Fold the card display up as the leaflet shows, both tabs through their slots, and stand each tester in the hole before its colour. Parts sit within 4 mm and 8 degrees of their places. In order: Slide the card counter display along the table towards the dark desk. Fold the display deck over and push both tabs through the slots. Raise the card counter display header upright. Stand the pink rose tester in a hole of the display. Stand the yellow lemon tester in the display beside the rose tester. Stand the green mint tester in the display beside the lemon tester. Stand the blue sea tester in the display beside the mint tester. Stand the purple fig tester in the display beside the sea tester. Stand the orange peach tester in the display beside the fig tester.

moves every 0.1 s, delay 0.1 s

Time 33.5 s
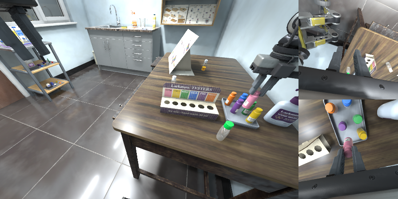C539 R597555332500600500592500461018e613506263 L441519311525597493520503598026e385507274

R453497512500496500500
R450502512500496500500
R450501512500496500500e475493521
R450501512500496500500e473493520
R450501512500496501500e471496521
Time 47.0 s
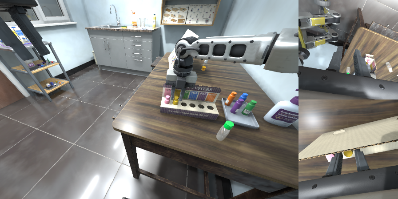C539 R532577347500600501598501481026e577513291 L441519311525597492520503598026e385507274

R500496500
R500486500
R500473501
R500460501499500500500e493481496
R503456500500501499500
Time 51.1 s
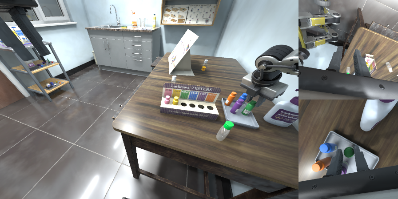C539 R615576340539591515535500406018e615513264 L441519311525597492520503598026e385507274

hold
hold
R500493500500500499494
R500481500
R500467500
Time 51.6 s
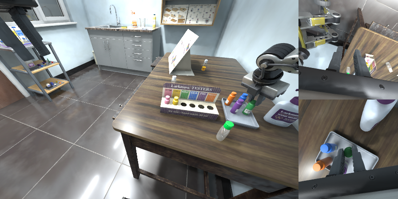C539 R615571340540591515535500407018e615511264 L441519311525597492520503598026e385507274

R500455500500500501500
R492455499500497501500
R479464497500491500500
R467478496500487499500
R459492496500484500500
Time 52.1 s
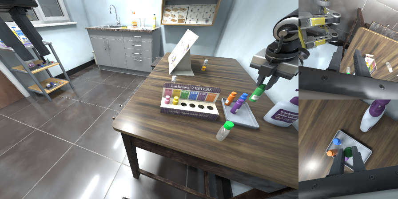C539 R607553339537591520546500411018e613504261 L441519311525597492520503598026e385507274

R456501497500483500500e496493500
R455502497500482500500
R455501499500482501500
R456501503500482501500
R456501507500482500500
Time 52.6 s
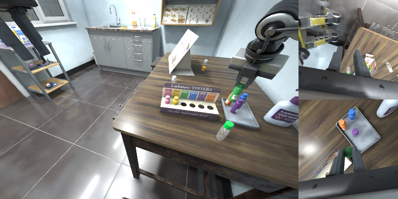C539 R580553338528591532575500434018e610502263 L441519311525597492520503598026e385507274

R455501508500483500500
R455500509500483500500e484496515
R456500509500482500500e483495514
R456499509500482501500e483497514
R456499509500482501500e482499515
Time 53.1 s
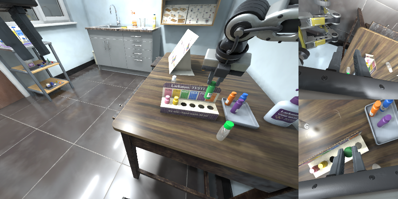C539 R558553343517591539591500459018e601499272 L441519311525597492520503598026e385507274

R458505508500483500500
R462514507501485500500
R473522505501490500500
R488526502500495500500
R498522500
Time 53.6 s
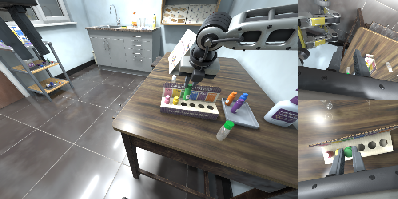C539 R542561346508591542598500481018e594503279 L441518311525597492520503598026e385507274

R501511500
R500502500
hold
hold
R500502500
R500504500
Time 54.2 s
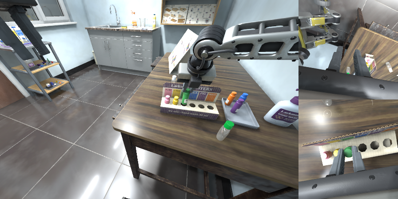C539 R542565346508591542598500481018e594504280 L441518311525597492520503598026e385507274

R500507500
R500509500
R500511500
R500513500
R500515500
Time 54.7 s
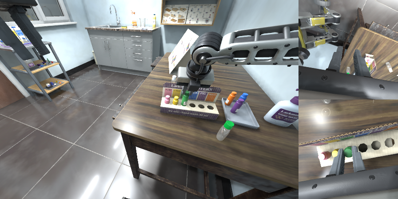C539 R542569346508591542598500481018e594507281 L441518311525597492520503598026e385507274

R500515500
R500513500
R500509500
R500505500
hold
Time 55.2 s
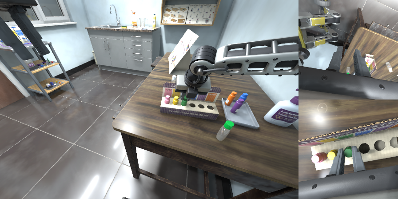C539 R542576346508591542598500481018e594509282 L441518311525597492520503598026e385507274

hold
hold
R500500500500500500510
R500500500500500500508
hold
hold
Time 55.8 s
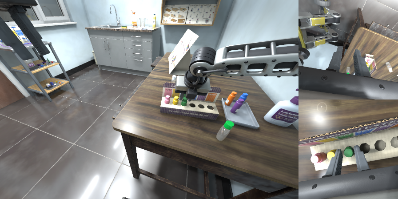C539 R542576346508591542598500481026e594509282 L441518311525597492520503598026e385507274

R500495500
R500484500e500490496
R509478498498502501500e505488492
R524480496495505502500
R537488493492507503500
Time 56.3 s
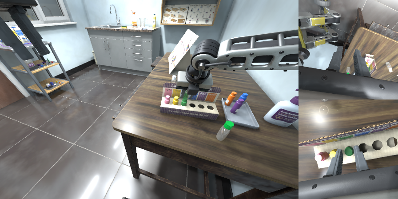C539 R545570345508592539598501479026e597506279 L441519311525597493520503598026e385507274

R545495491491508503500
R548500490490508503500
R549501490490508503500
R548501490490509503500
R548501491490509503500e514504486
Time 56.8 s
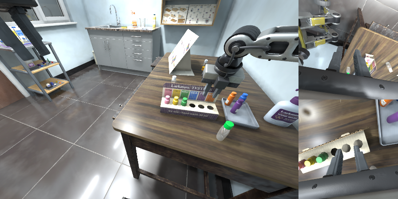C539 R569568340507597522593502464026e609510269 L441519311525597492520503598026e385507274

R548501495491509503500
R547500502493509503500
R546501510495509502500
R545501518497509500500
R542501522499509499500
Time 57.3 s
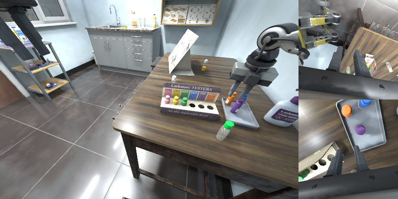C539 R595568341503600508586501449026e611513268 L441519311525597493520503598026e385507274

R540501524500509499500
R536501523501508499500
R528501519501506499500
R517500512
R507499506500501499500
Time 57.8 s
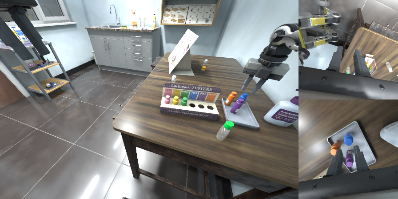C539 R614568352505600507578500437026e604517277 L441519311525597493520503598026e385507274

hold
hold
hold
R499509500501500500500
R498518501
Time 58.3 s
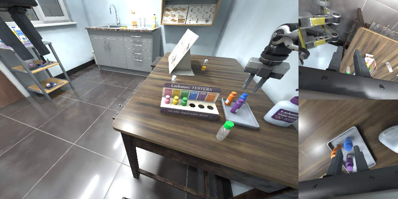C539 R615570353505600507578500437026e604518278 L441519311525597493520503598026e385507274

R499521501
R500517500
R500510500
hold
hold
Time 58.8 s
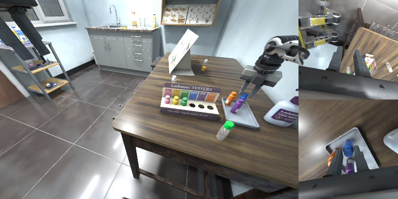C539 R615577353505600507578500437026e605521278 L441519311525597492520503598026e385507274

hold
R500500500500500500488
hold
hold
hold
R500494500500500500494
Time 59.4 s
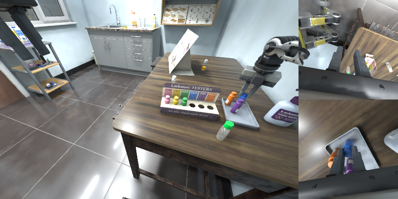C539 R615577353505600507578500437018e605521278 L441519311525597492520503598026e385507274

R500483500
R500470500
R500459500
R495457497500499499500
R485460491500497499500e500476491
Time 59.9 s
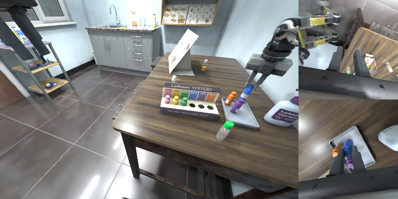C539 R614560353506600507578500437018e603514277 L441519311525597492520503598026e385507274

R474473484500494500500
R465489478499492500500
R459500475499490500500
R456503475500489501500
R454503480500489501500
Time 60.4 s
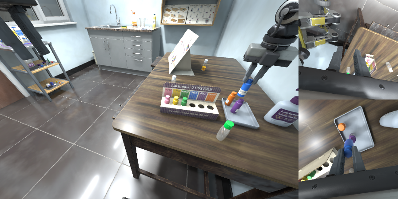C539 R595554341505600508587499450018e610507267 L441518311525597492520503598026e385507274

R451502488499489501500
R449501497499489500500e487493511
R449501505500490500500e480493517
R450501509500490501500e477495520
R451501510500490501500
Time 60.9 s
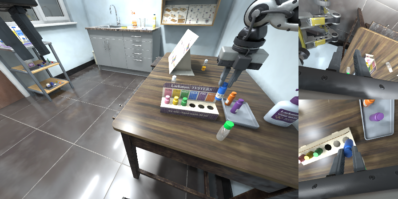C539 R568554340503600508595499469018e602504273 L441519311525597492520503598026e385507274

R455506509500490500500
R462516507500492500500
R475523505500495500500
R489526503
R498520501
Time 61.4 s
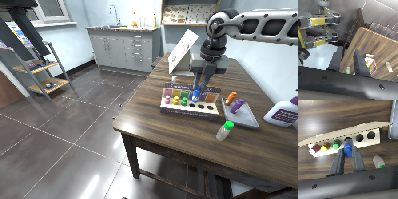C539 R551563344503600508598499480018e593507282 L441519311525597492520503598026e385507274

R501510500
hold
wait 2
R500501499
R500502499
R500505500
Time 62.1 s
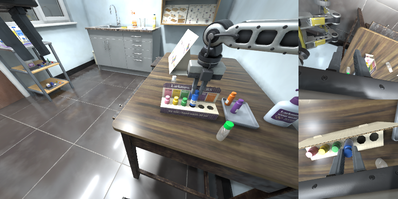C539 R551566344502600509598499480018e594509282 L441519311525597492520503598026e385507274

R500508500
R500511500
R500513500
R500515500
R500516500
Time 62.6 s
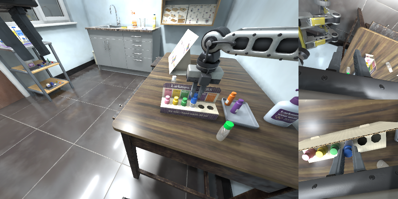C539 R551572344502600509598499480018e594512283 L441519311525597492520503598026e385507274

R500513500e500502500
R500509500
R499504500
R500502500
hold
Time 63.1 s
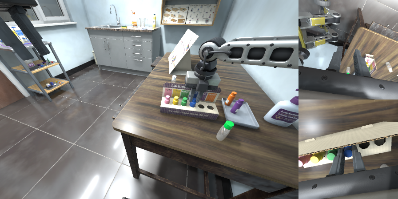C539 R551577344502600509598499480018e594512283 L441519311525597492520503598026e385507274

hold
R500500500500500500510
R500500500500500500508
R500498500
R502488499500500501500
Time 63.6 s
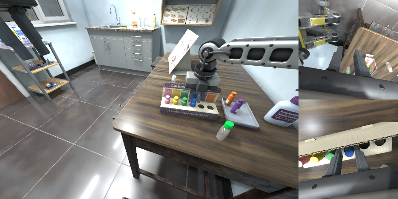C539 R551576344502600508598499480028e594512283 L441519311525597492520503598026e385507274

R507478499
R523481496499502501500
R540491492497505501500
R551497490496506501500
R553499490496506501500
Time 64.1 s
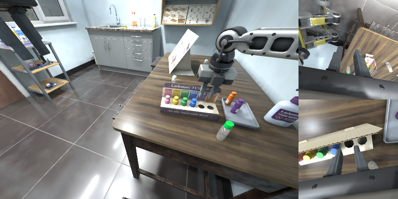C539 R569570340500600505596501474026e603511276 L441519311525597492520503598026e385507274

R552500491497507501500e521502481
R552501493497507501500
R552499501498507500500
R549498508498506500500
R540497510499505500500
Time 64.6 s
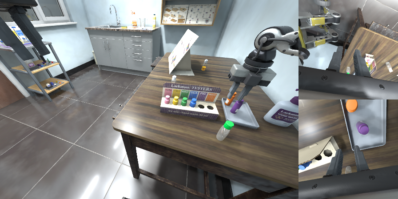C539 R595569340499600500593501463026e611514269 L441519311525597493520503598026e385507274

R529497509500504499500
R515498506500502499500
hold
R500500501
hold
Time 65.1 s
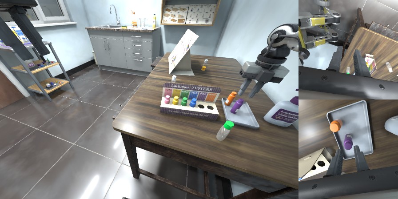C539 R603568342499600500591500460026e610515270 L441519311525597493520503598026e385507274

hold
R500509500
R500517500
R501521500
R500518500500501499500
R500511500
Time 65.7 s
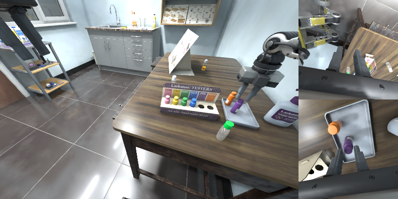C539 R603575342500600500591500459026e611518271 L441519311525597492520503598026e385507274

hold
hold
hold
R500500500500500500488
hold
hold
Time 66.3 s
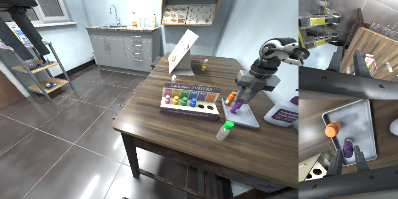C539 R603577342501600500591499459019e611518271 L441519311525597492520503598026e385507274

hold
R500494500
R500484500500500500494
R499471500
R499461500500499501500e495483498
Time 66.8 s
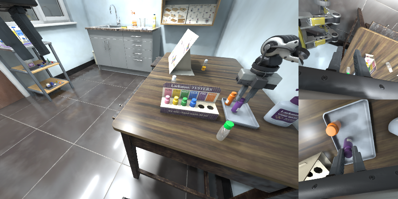C539 R603573342501600500591499459018e610516270 L441519311525597492520503598026e385507274

R495457498e494481498
R487460495500498500500e494480498
R475472492500496500500
R463488489500494500500
R456499491500493500500
